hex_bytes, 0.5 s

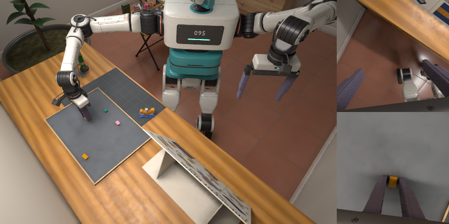R -411 844 609, 0 100 0, -75 0 66, 27. L 327 567 502, 0 100 0, -100 0 7, 128. Base. Camera 1665, 0 80 60, 100 0 0

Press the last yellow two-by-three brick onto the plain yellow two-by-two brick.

802802807800800800FFF800800800800800800000800800800
